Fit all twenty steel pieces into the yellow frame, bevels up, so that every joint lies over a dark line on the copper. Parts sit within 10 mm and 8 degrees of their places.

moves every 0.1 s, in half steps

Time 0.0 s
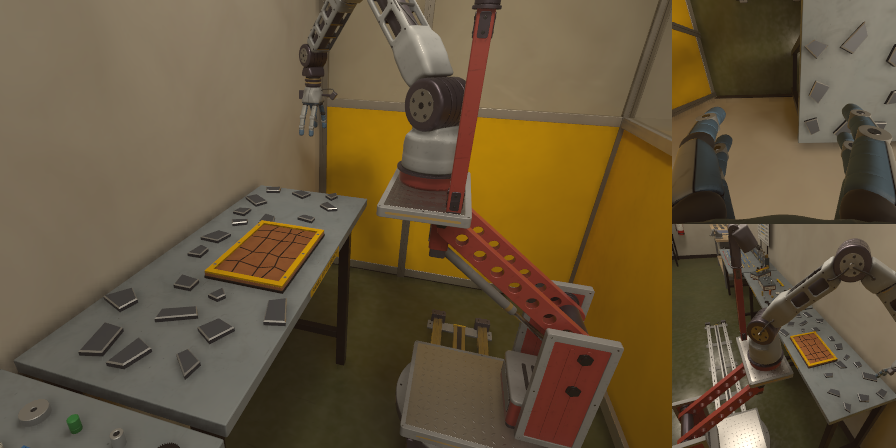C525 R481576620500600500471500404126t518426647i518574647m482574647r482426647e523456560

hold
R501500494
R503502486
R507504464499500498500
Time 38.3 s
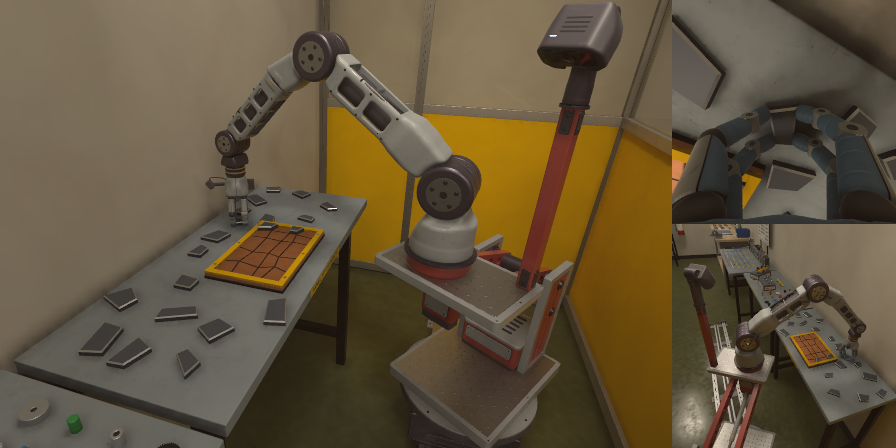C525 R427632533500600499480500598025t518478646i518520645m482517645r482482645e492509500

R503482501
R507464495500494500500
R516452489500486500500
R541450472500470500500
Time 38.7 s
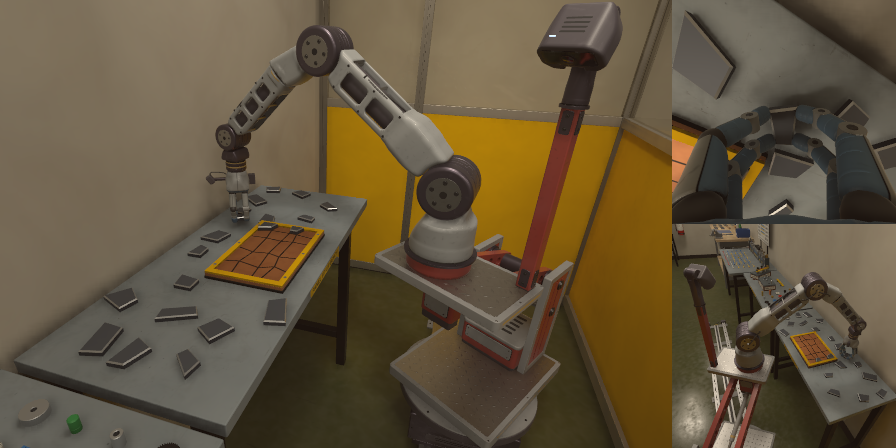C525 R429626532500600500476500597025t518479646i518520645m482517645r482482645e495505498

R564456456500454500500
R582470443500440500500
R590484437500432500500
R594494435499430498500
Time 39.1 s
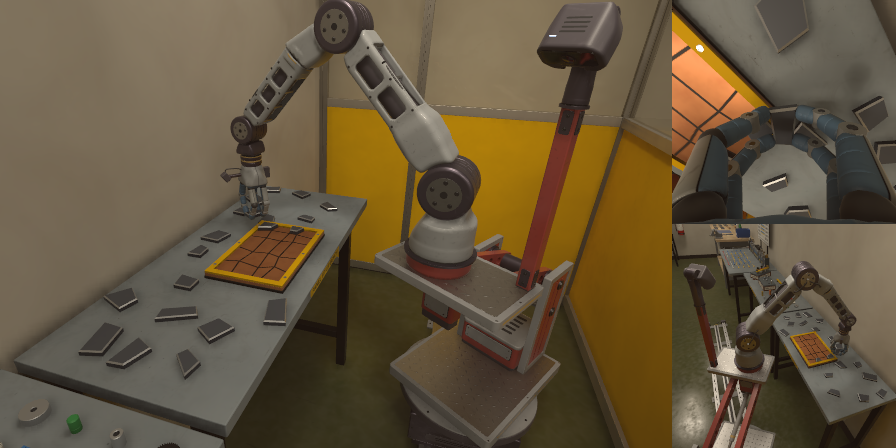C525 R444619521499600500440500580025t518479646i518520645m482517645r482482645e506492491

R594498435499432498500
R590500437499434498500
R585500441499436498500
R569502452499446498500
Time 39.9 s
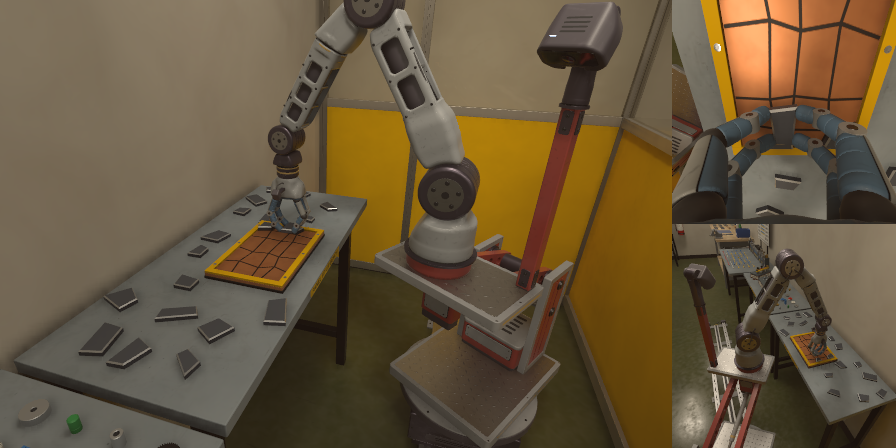C525 R471622503500600499403500525025t518479646i518520645m482517645r482482645e520481482

R502516499
R500514500
R500512500
R500508500
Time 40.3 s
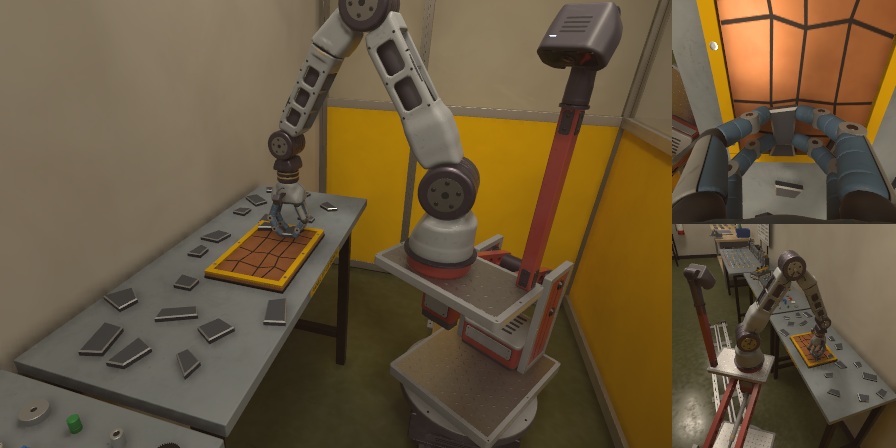C525 R471625503501600499403501525025t518479646i518520645m482517645r482482645e517483483

hold
hold
R500500500
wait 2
R498504501501500502500
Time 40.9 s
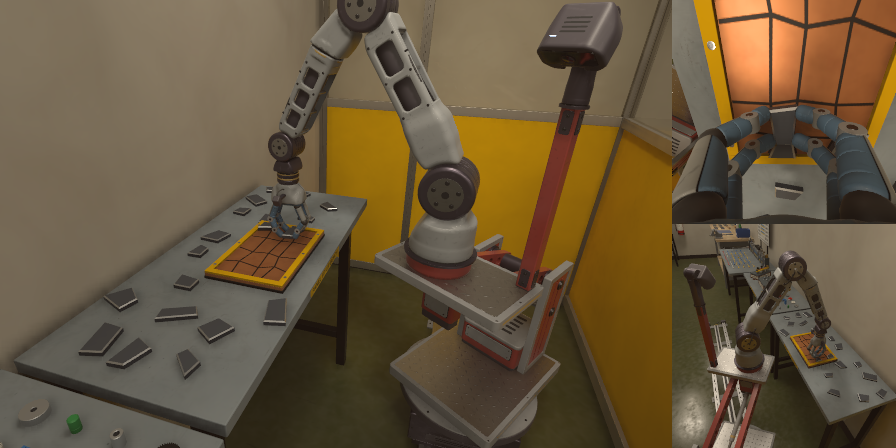C525 R471625503500600499403501525025t518479646i518520645m482517645r482482645e517483483

R498506501
R499510498
R499510498498498501500
R500508500
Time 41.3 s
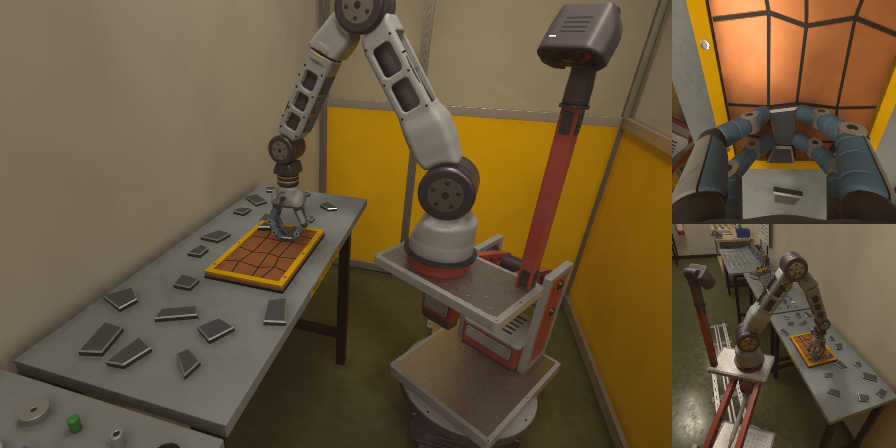C525 R471627503500600499403500524025t518479646i518520645m482517645r482482645e516484484

R501504502
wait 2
R500502500t500505499i500493498m500495499r500504499
Rt500500499i500499500m500499500r500501500
Rt500499500i500501500m500501500r500499500
Rt500499500
Rt500499500i500501500m500501500r500499500
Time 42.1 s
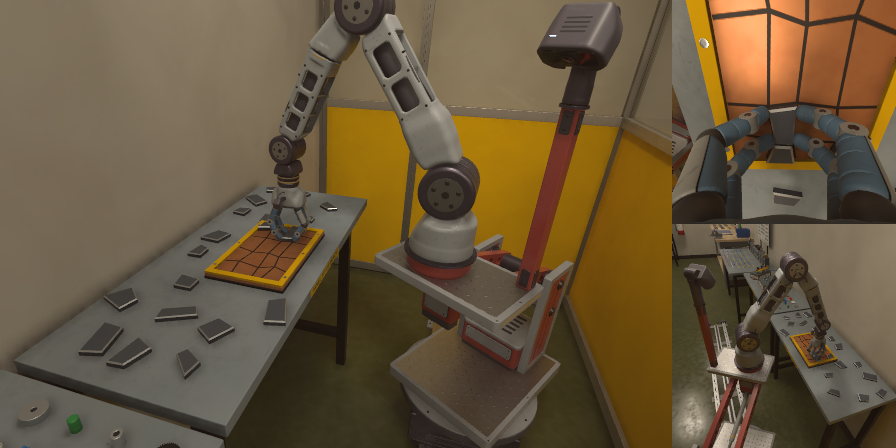C525 R471628503499600499403500524028t518477646i518521646m482518645r482481645e516484484

Ri500501500m500501500r500498500
Ri500501500m500501500
Rt500499500
Ri500501500m500501500
hold
Ri500501500m500501500
R500496500
R500488500i500501500m500501500
R498478504t500496500i500504500m500505500r500495500
R491470511500502500500t500492501i500508501m500511501r500490501
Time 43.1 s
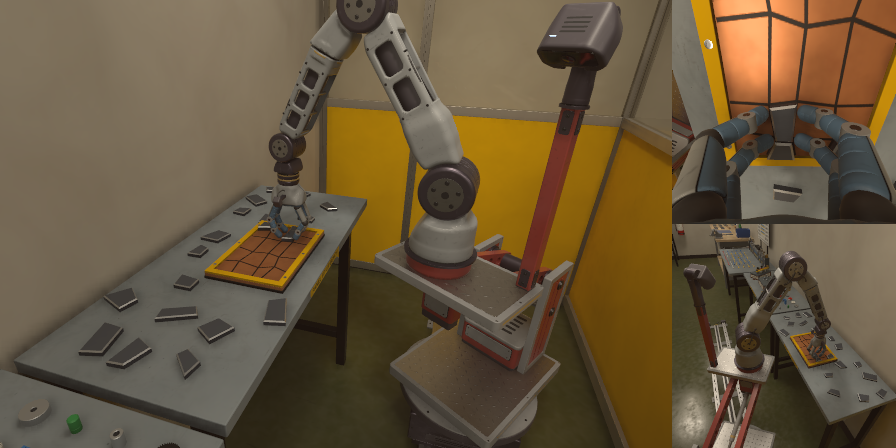C525 R471625503499600499403500524032t518475646i518524646m482520645r482479645e517483484

R476466529500504500500t500492501i500509501m500512501r500489501
R456468555502506499500m500509501r500492501
R438480579502506499500
R427490592500508500500
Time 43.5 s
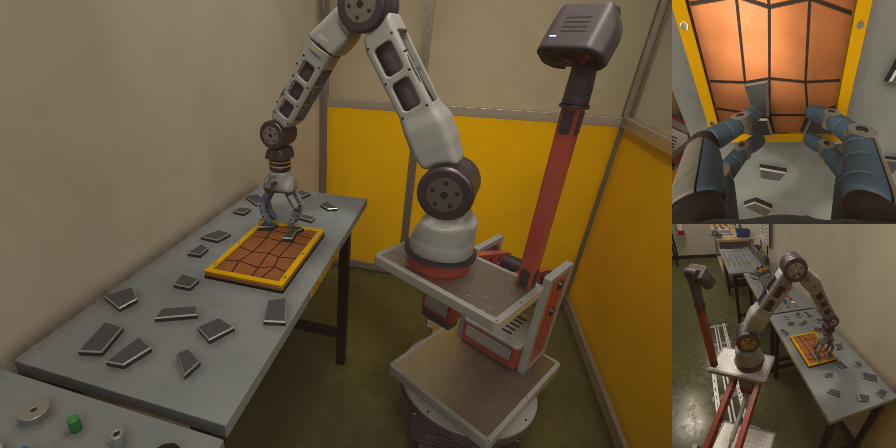C525 R462619513500600499404500527048t518467647i518532646m482532646r482468646e517484487

R424498597500510500500i500501500
R423500600502510499500m500501500
R423502600503508501500
R423500600501508502500
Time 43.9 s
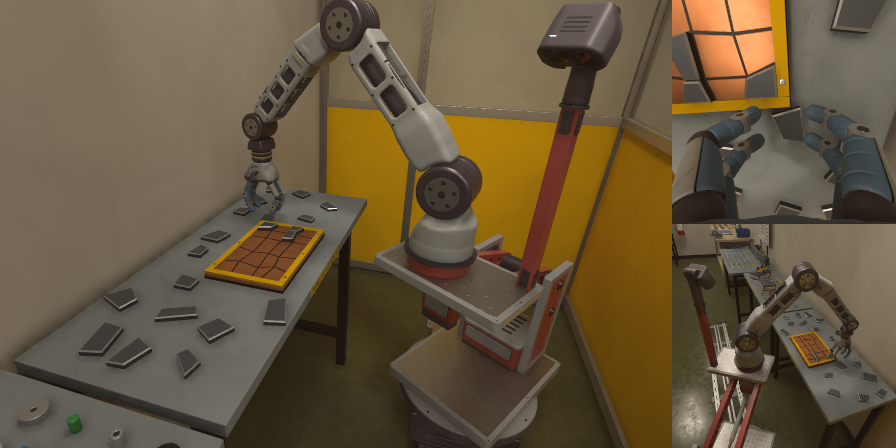C525 R447619533500600499406501534049t518467647i518533646m482532646r482468646e507494498

R424506594501510502500
R427518592501510502500
R435524582503508501500
R449524567
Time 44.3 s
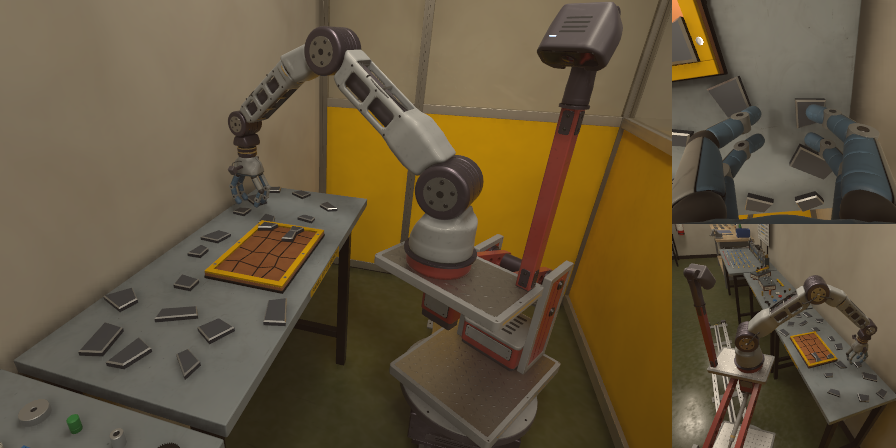C525 R432622552500600499408501540049t518467647i518533646m482533646r482468646e498508508

R465522544501504502500
R480520524
R492516510
R498514504
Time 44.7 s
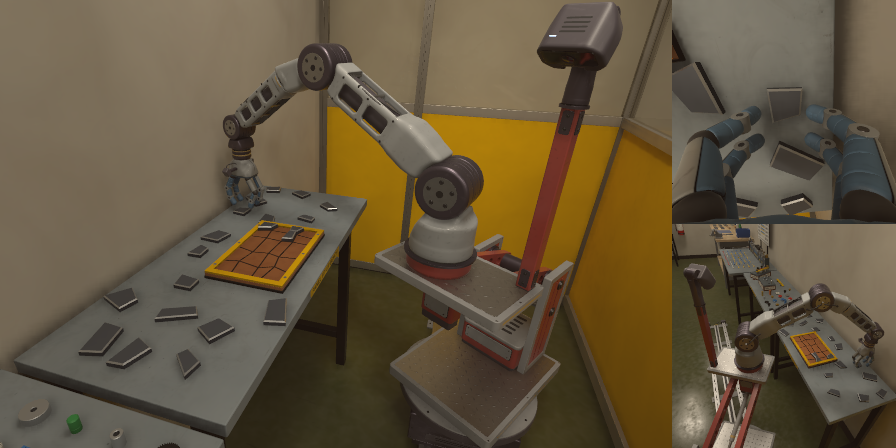C525 R427626558500600500409500541049t518467647i518533646m482533646r482468646e494516512

R500512500
hold
R500502500
hold
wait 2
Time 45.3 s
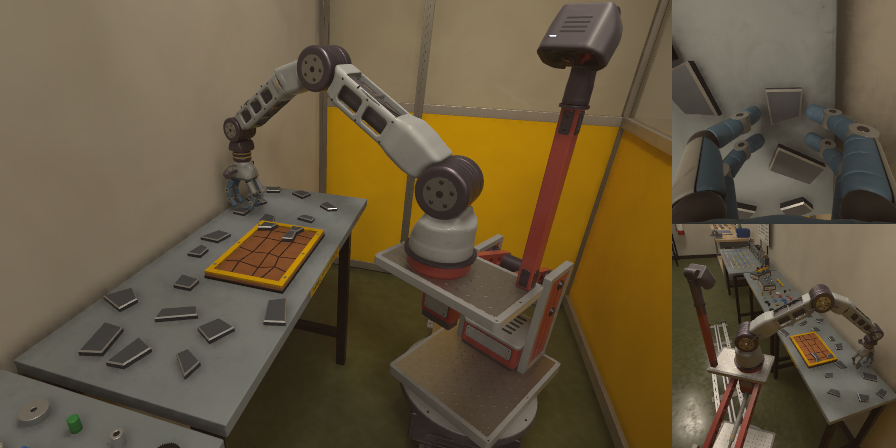C525 R427627559500600500409500541049t518467647i518533646m482533646r482468646e494516513

R497512499
R494522499499500498500
R496526498
R499520498
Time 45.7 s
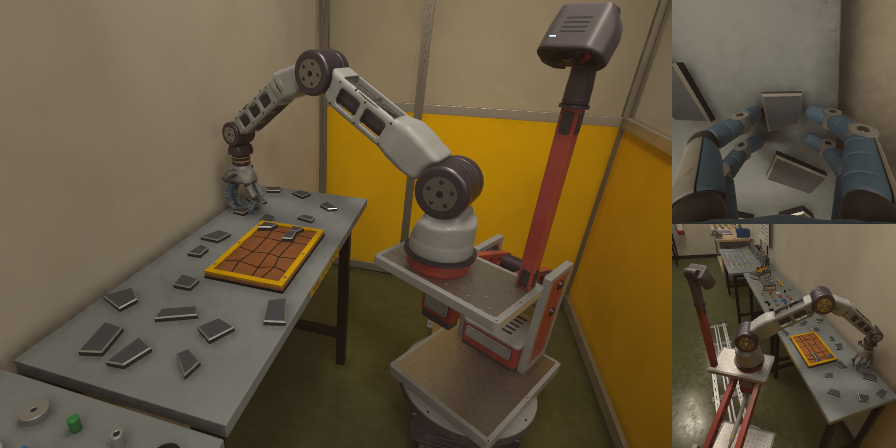C525 R426631558500600499409501541049t518467647i518533646m482533646r482468646e492519513

R500514500
hold
Rt500503500i500497501m500497501r500503501
Rt500507500i500494501m500494501r500507501
Rt500510500i500491500m500491500r500510500
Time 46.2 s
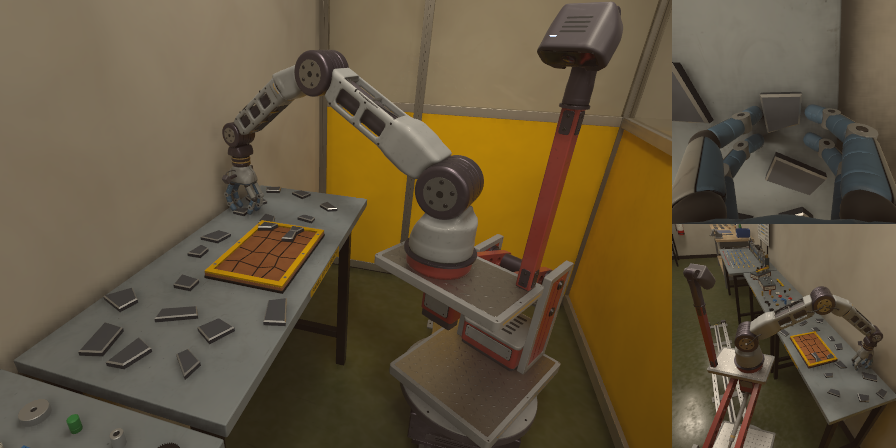C525 R426631559500600500409500541045t518470647i518531647m482531647r482467647e492519513

Rt500508500i500488500m500488500r500512500
Rt500497500i500495500m500488500r500512500
Rt500502500i500498500m500496500r500505500
Rt500507498i500493498m500497498r500503498
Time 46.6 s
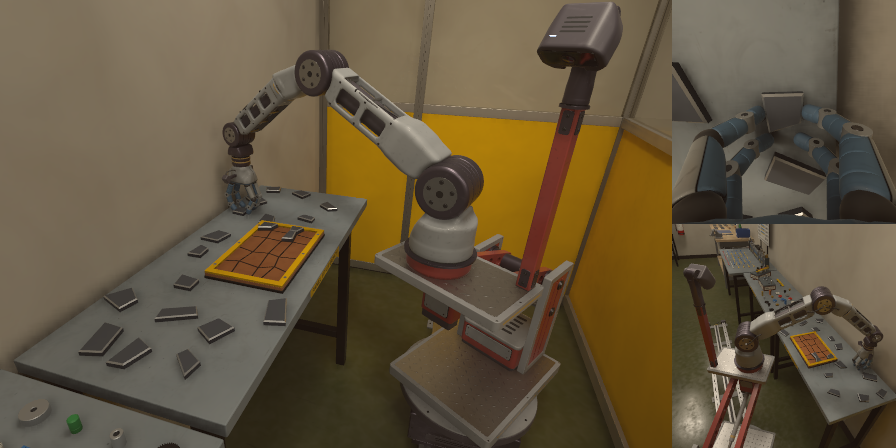C525 R426631559499600500409500541039t518472647i518527647m482519647r482479647e492519513

Rt500513497i500487497m500494497r500507497
Rt500514496i500482495m500489495r500511495
hold
Rt500514496i500480494m500493497
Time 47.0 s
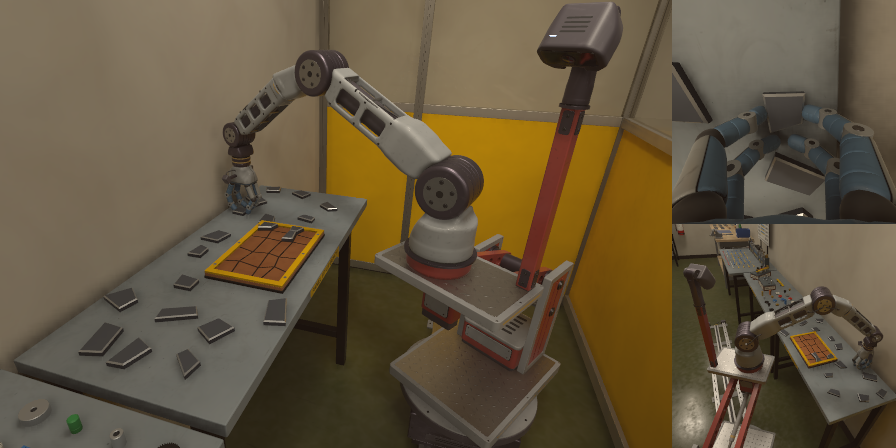C525 R426631559500600499409500541036t518475646i518528646m482512643r482488643e492519513

Rm500497499
hold
hold
R503496498
R503482498
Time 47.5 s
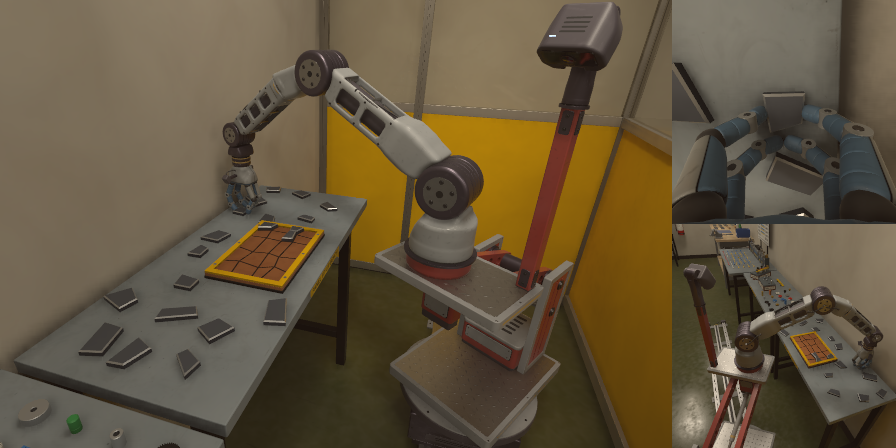C525 R426631558500600499409501541036t518475647i518527646m482507641r482491641e492519513

R504464492502498499500
R509452482504498499500
R522448455506496498500
R537456431509492499500
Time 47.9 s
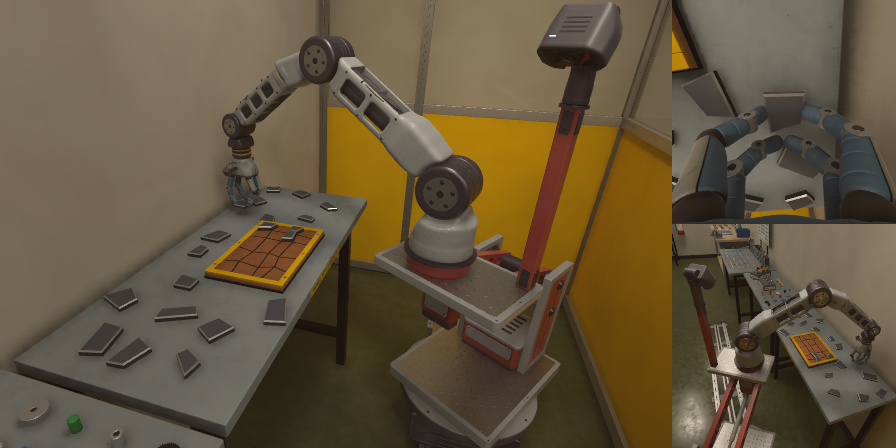C525 R430622552501600503408500539036t518475647i518527646m482507641r482491641e495511509

R546470412510490498500
R552486403512490499500
R554496399512490499500
R554498399512490499500
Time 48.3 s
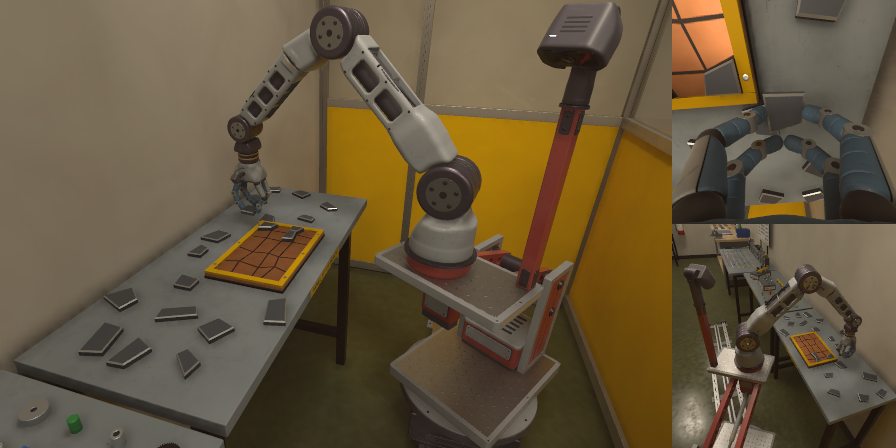C525 R440619533501599511405497532036t518475647i518527646m482507641r482491641e503497495

R552498403510490498500
R549498410510490498500
R541498425509492499500
R531500442507494500500
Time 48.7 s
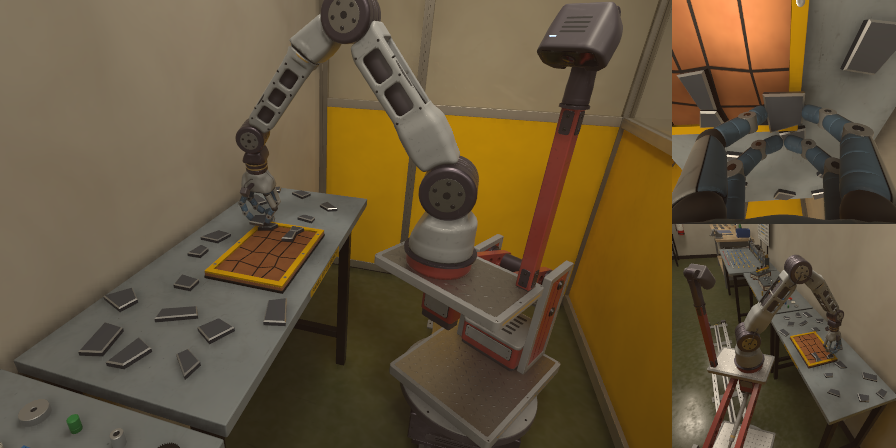C525 R450619516500598519403495526036t518475647i518527646m482507641r482491641e508488484

R518502466
R509506482502498499500
R503512493
R501516497
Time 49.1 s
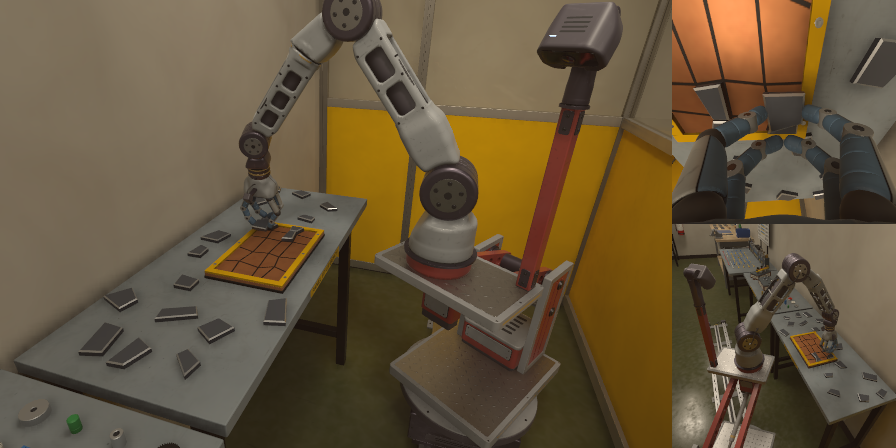C525 R451621512500598521403495524036t518475647i518527646m482507641r482491641e509487481

R500514500
R500512500
hold
R500504500
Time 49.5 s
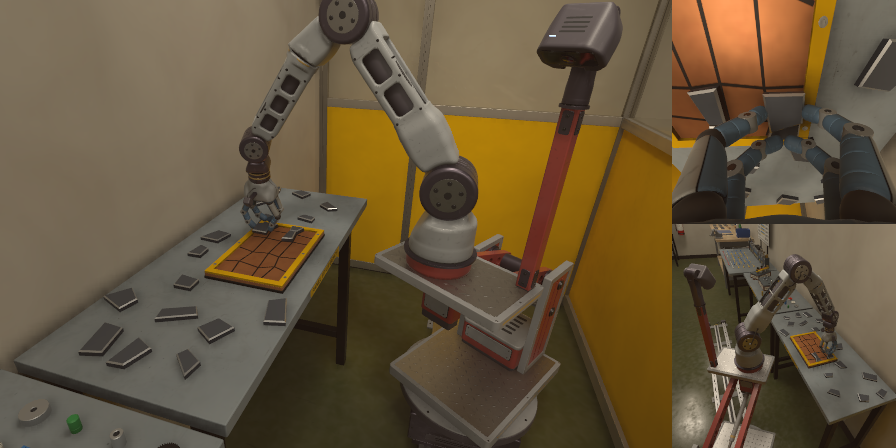C525 R451623512501598520403495524036t518475647i518527646m482507641r482491641e507489481

hold
hold
hold
R498502501498500501500
R498506501
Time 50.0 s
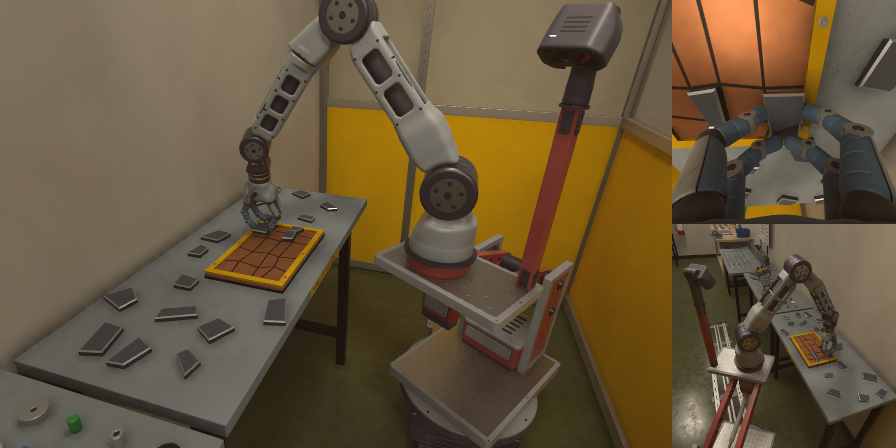C525 R451624512500598520403495524036t518475647i518527646m482507641r482491641e507489481

R498508501
R500508500
R500506500
hold
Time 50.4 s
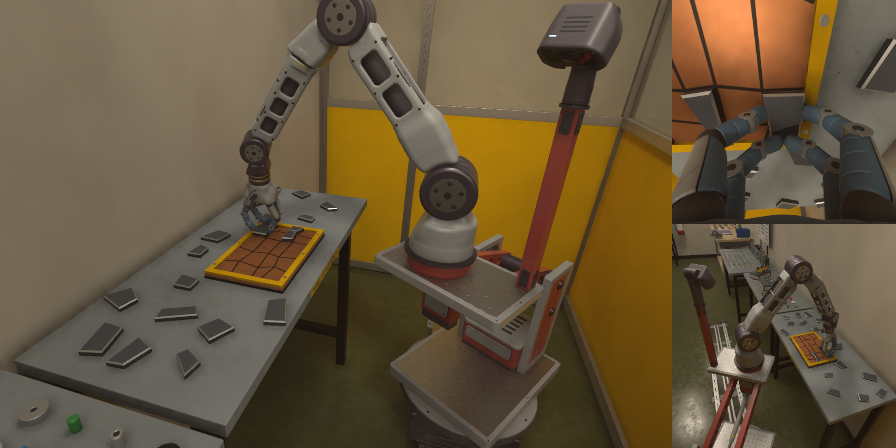C525 R451625513500598520403495524036t518475647i518527646m482507641r482491641e506490482

R500502500
hold
hold
Rt500507498i500490498
